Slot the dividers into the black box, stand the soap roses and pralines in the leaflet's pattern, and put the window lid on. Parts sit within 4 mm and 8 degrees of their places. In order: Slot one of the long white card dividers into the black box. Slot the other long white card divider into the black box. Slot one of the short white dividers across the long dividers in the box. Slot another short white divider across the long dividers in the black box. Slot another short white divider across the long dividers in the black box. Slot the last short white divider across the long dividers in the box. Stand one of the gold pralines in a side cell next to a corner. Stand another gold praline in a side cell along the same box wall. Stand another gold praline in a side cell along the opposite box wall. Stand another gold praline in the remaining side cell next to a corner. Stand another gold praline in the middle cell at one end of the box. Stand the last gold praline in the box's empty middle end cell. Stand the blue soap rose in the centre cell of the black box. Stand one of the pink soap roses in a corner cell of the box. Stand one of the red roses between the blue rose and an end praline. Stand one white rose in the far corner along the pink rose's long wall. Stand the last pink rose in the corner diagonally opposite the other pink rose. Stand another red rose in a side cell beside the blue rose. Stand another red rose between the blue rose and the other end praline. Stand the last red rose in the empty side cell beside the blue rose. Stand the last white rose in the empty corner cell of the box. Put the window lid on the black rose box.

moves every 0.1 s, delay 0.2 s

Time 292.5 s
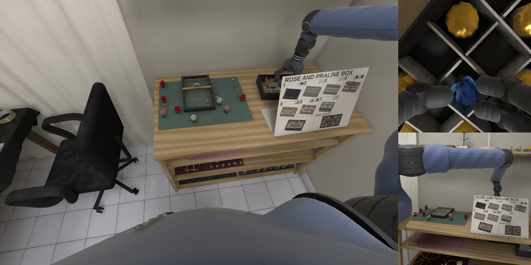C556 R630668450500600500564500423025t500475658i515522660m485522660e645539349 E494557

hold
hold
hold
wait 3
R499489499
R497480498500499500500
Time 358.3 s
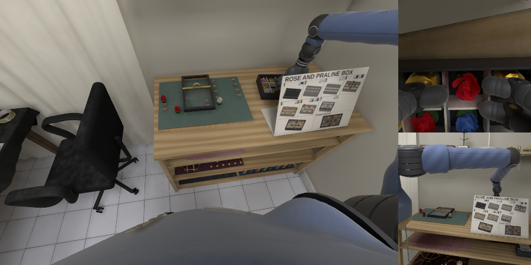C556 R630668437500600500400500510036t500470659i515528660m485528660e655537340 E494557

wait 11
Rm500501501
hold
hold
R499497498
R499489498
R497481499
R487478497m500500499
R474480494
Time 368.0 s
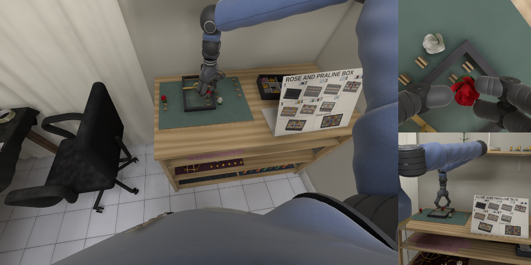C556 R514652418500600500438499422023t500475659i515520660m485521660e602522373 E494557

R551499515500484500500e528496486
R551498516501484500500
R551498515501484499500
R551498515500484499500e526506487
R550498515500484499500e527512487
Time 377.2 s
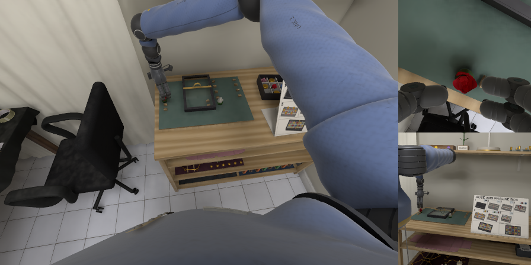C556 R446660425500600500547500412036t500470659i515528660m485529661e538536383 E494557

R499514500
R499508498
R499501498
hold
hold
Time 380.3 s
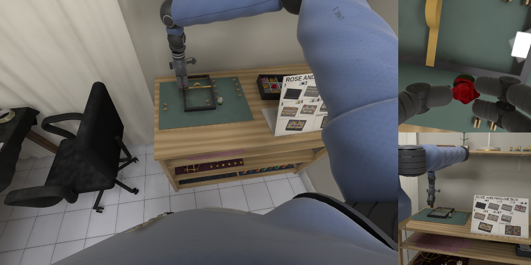C556 R477652432500600500520500402022t500475659i515520660m485520661e565531383 E494557

R552498510500516500500e538497493
R553498511500516500500
R552499511499516499500
R552499511499517499500
R552498510500517499500
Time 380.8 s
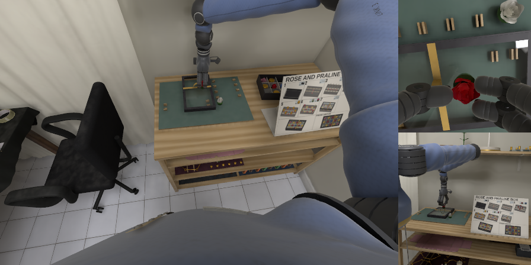C556 R507652438499600500489500401022t500475659i515520660m485520661e587527379 E494557

R552498510501517500500e532504490
R551498510500517500500
R552498510500518499500
R552499510500518499500
R552499511500517499500e525505489
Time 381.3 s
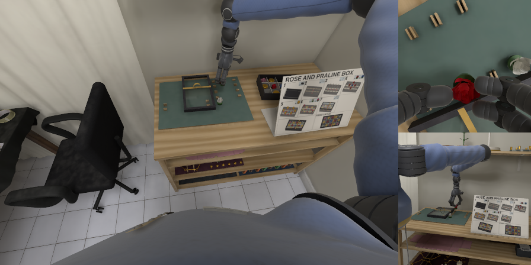C556 R536652444499600499457499410022t500475659i515520660m485520661e607529373 E494557

R551498511501517500500e525504488
R552498511501517499500e524506488
R553498510500517499500e521507489
R552498511500517499500e517507491
R552498511500517499500e516507491
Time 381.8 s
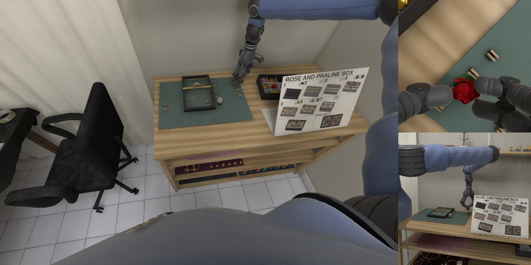C556 R565652450500600500430500429022t500475659i515520660m485520661e622532365 E494557

R551498510500516499500e514508492
R553499510500515499500e513507492
R552499510501515499500e509507495
R552498510501515499500e507507496
R551498510500514500500e504509498
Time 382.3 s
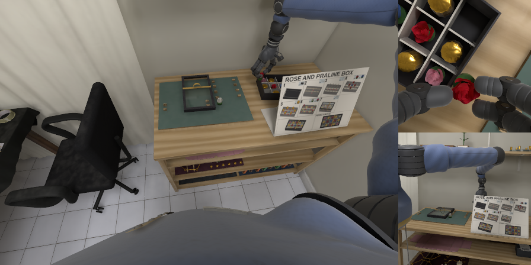C556 R595653457500600500411500454022t500475659i515520660m485520660e631534360 E494557

R550498510500513500500e501509500
R548498510501512499500e497508503
R542499509501510498500
R533501506500507499500
R520503503500504499500
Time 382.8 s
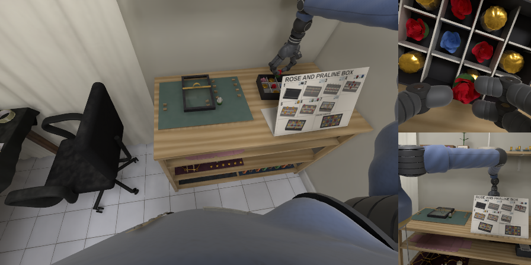C556 R623653463499600500402499478022t500475659i515520660m485520660e635537357 E494557

R510504501501502499500
R503502499501501499500
hold
hold
hold
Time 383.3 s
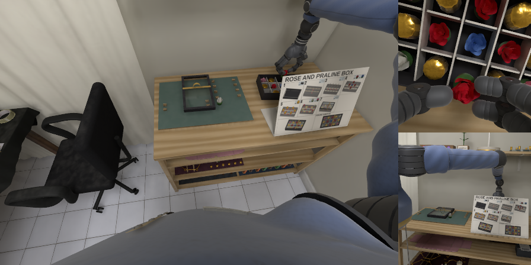C556 R631655464500600500401500484022t500475659i515520660m485520660e634540358 E494557

hold
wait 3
R498503498
R498510498
R498516499
R499518499
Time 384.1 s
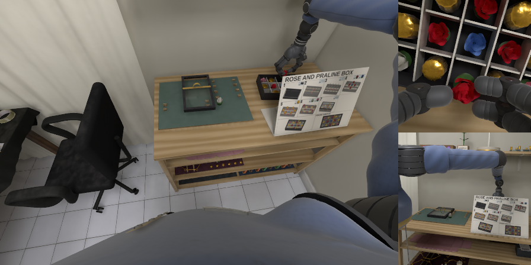C556 R631656464500600500401500484022t500475659i515520660m485520660e634540358 E494557

R499517498
R499514498
R498510498
R499506498
R499502499
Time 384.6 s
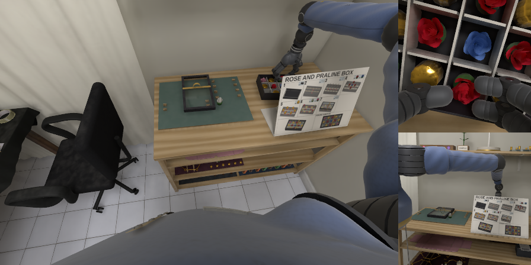C556 R631666464500600500401500484022t500475659i515520660m485520660e633546359 E494557

hold
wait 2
Rt500502499i500498499m500498499
Rt500500501i500499500m500499500
Rt500498500i500502500m500502500
Rt500497500i500503500m500503500
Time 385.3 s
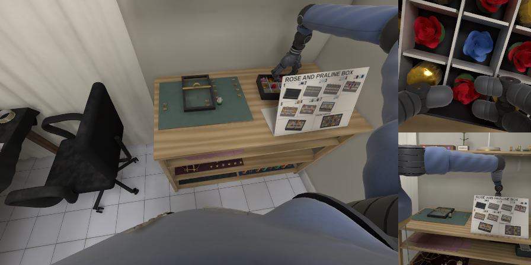C556 R631668464500600500401500484022t500475659i515520660m485520661e633547360 E494557

Rt500495500i500505500m500505500
Rt500493500i500508500m500508500
Rt500494500
Rt500495500
Rt500499501m500503500
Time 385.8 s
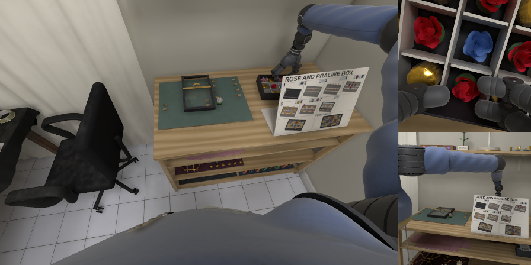C556 R631668464500600500401500484031t500471659i515524660m485524660e633547360 E494557

Rt500501500
Rm500502500
hold
Rt500502500
hold
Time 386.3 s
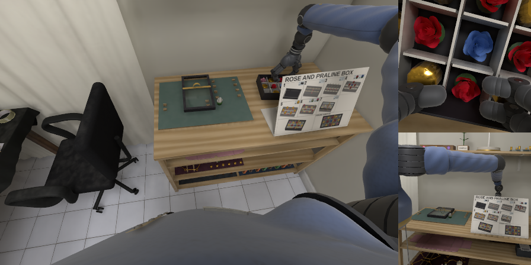C556 R631668464500600500401500484038t500468659i515529661m485529660e633547360 E494557

hold
R499489498
R497480498
R488477494500504500500m500499500
R477481488500508500500e504491497
R465488482500511500500
R455494479499514500500
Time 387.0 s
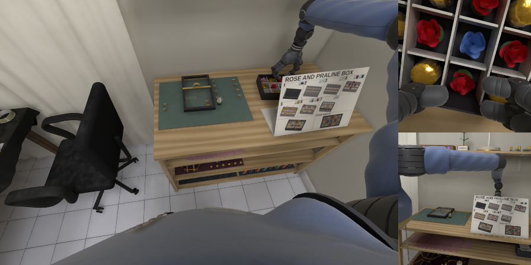C556 R628662463500600500401500486037t500470659i515529661m485529660e635544358 E494557

R454498478499517500500e500500500
R453499479500518501500e498493501
R455499479500517501500
R455498479499517501500
R457499480499518501500e493497505
